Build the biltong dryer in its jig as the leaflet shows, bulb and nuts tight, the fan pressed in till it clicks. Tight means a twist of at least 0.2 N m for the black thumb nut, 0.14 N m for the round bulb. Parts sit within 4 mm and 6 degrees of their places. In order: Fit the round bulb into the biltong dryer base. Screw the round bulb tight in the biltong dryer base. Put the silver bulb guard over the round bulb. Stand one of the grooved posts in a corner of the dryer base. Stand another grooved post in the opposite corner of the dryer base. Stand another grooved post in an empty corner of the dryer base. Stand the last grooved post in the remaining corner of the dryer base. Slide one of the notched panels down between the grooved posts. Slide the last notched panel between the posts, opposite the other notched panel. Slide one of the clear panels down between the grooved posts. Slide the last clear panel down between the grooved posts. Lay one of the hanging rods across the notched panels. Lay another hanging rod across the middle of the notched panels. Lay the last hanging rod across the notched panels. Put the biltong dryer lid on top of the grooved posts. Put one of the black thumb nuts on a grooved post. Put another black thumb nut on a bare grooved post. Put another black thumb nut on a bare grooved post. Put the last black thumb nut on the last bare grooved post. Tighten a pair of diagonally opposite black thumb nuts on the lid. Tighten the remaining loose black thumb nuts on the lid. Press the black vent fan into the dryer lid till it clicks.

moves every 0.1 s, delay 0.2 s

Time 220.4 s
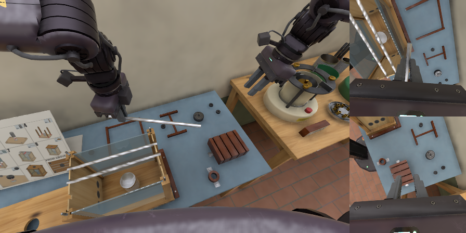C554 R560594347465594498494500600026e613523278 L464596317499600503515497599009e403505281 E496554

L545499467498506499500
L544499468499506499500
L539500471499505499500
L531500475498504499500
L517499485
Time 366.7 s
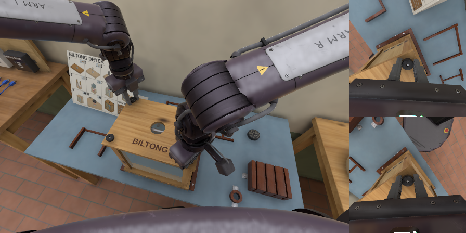C554 R508611293500600500425500434025e576514302 L459611351500600500572500569024e418510294 E496554

hold
R500499499
hold
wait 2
L500487498
L500475497500498500506
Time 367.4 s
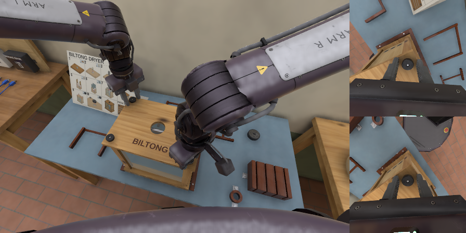C554 R508611293500600500425500434038e576514302 L459611351500600500573500568038e418510294 E496554

L498475491500493500500
L496482484500487500500
L495490481500484500500
L495497481500483500500
L494500481500482500500
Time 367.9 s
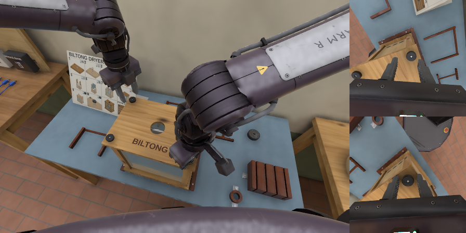C554 R508611293500600500425500434038e576514302 L458602348500600501565500576044e415506290 E496554

L495499481500482500500
L495499480500482500500
L495499480500482500500
L495500481499482500500
L495500481499483500500
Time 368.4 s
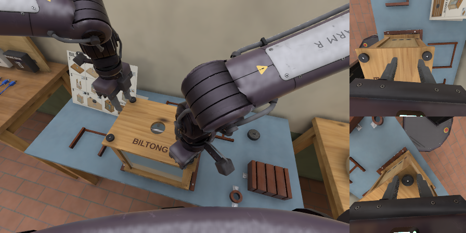C554 R508611293500600500425500434038e576514302 L455601338500600501537499593044e406507285 E496554

L495500481500483500500
L495499481500482500500
L496499480500482500500
L495499480500483500500
L495499481500483500500
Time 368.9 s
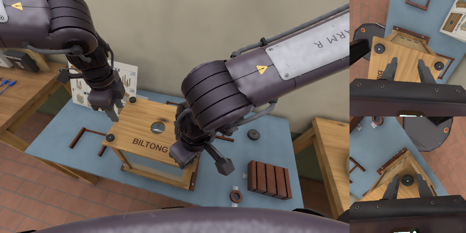C554 R508611293500600500425500434038e577514303 L452601327500600500500500600044e397509280 E496554

L496499481500482500500
L495500480500482500500
L495500480500483500500e491502491
L496499481500483500500e492501491
L496499483499484500500
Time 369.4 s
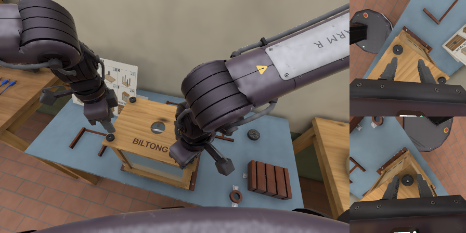C554 R508611293500600500425500434038e577514303 L449601317500600501466499594044e390512274 E496554

L498500489499491500500
L500500496500497500500
hold
L501499499
L501500499
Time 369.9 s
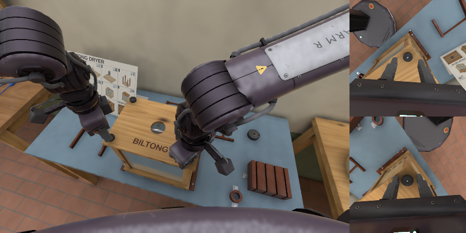C554 R509611293500600500425500434038e577514303 L447602312500600500450500586044e387513272 E496554

L501503499
L501508500
L501513500
L501516499
L501515499
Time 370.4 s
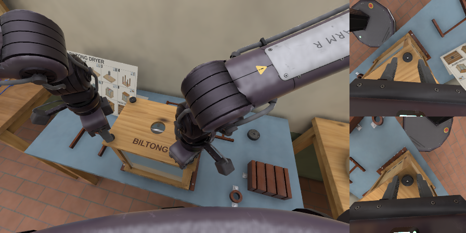C554 R509611293500600500425500434038e577514303 L447604312500600500450500586044e387514274 E496554

L501513498500500500492
L500508498
L500504499
hold
hold
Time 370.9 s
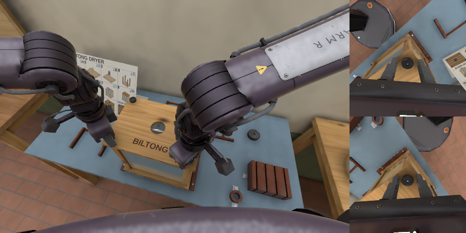C554 R509611293500600500425500434038e577514303 L447611312500600500450500586044e387517276 E496554

L501499499500500500464
hold
hold
hold
hold
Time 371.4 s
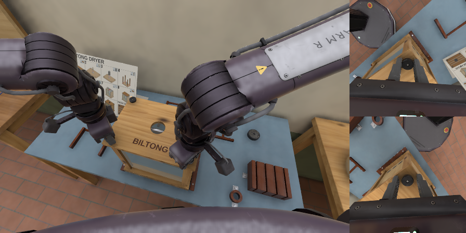C554 R508611293500600500425500434038e576514303 L447611312500600500450500586024e388517276 E496554

hold
L500499499500523501500e504495501
L500499499500546501500
L501499499500555500500
L501499499500556500500e505492499
L500499499500556500500
L500499499500552500500
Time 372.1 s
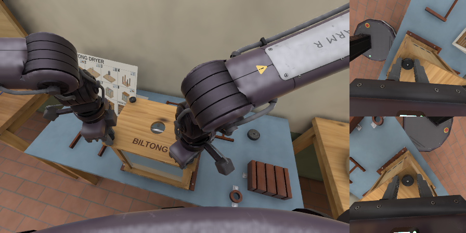C554 R508611293500600500425500434038e577514303 L447611312500600500511500599026e389514275 E496554

L501499499500533500500
L501499498500512500500
L501499498500503500500
hold
L501499499500502500500
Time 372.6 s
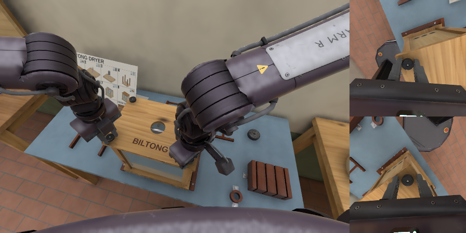C554 R509611293500600500425500434038e577514303 L447611312500600500565500576024e390512275 E496554

L501499499500508500500
L501499499500514500500e504496501
L500499499500511500500
hold
hold
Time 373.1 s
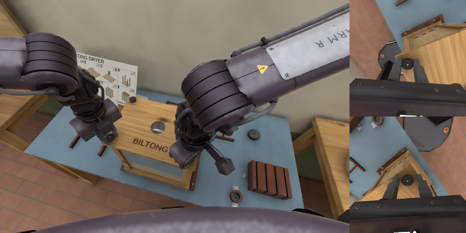C554 R509611293500600500425500434038e577514303 L447611312500600500574500568025e390511275 E496554

hold
L501499499500502500514
hold
L501499499500501500500
hold
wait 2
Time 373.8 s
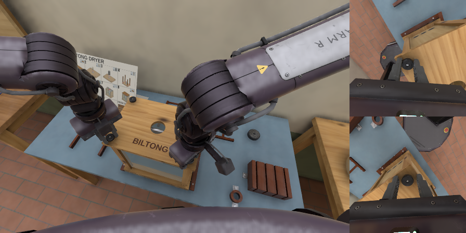C554 R509611293500600500425500434038e577514303 L447611312500600500575500566035e390511275 E496554

hold
hold
R501486499 L500486499
R504474501 L498473500
R515475507 L491469506
R528483515 L483471513
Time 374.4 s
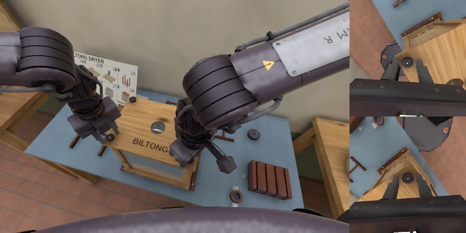C554 R509605294500600500425500434038e579511300 L447605312500600500575500566038e390509272 E496554

R539492524500499500500e539502479 L479476518
R545498528e537499473 L480483518
R546500529e534502473 L487491510
R546499529e531509477
R546499529501499500500e527513481
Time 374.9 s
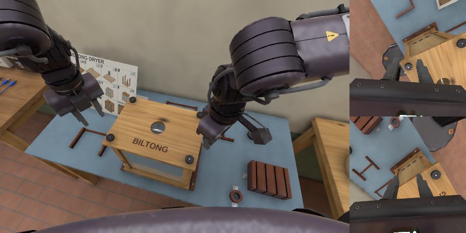C554 R529601306499600500425499434038e599512287 L437594320500600500575500566038e387508267 E496554

R546500528501499500540e523513482
R546501529501500499540
R546503529501500499540 L500500500
R542514527501499499540
R537527525500499499540
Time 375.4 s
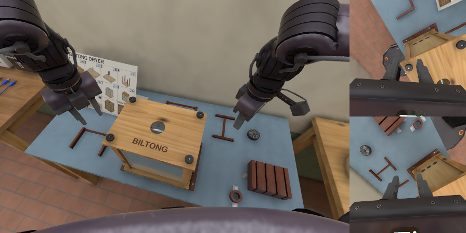C554 R552602321499600500426499433038e610518278 L437594320500600500575500566038e387508267 E496554

R533536522500499499538e503513505
R531540520e501512506
R529541519e502517507
R529542518e502523509
R529542518501499499500e501528511
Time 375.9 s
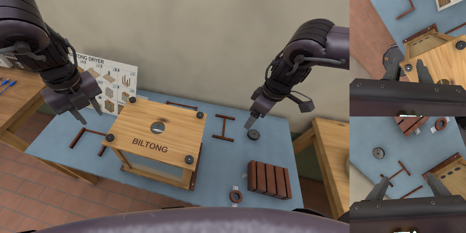C554 R571619333499600499427499432085e615526277 L437595320500600500575500566038e387507267 E496554

R528542519e500529511
R528543519e497527512
R528542519e495524512
R527541519e493524514
R527542518501499500500
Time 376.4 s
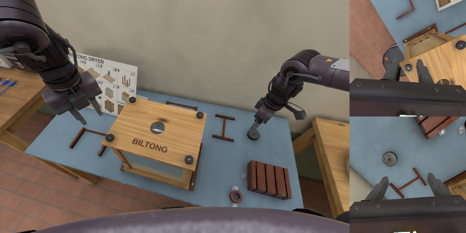C554 R589644344499600499428499431085e615542283 L437594320500600500575500566038e387507267 E496554

R524543516
R519543514
R510539509
R502532503
R499518500
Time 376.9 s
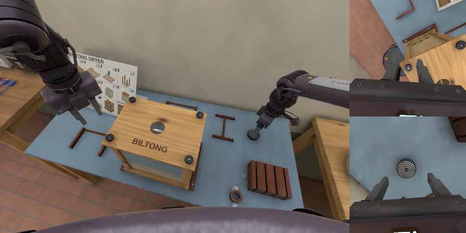C554 R601666352499600499428499430085e610552289 L437594320500600500575500566038e387508267 E496554

R498505500
R498499500501500499500
hold
hold
hold
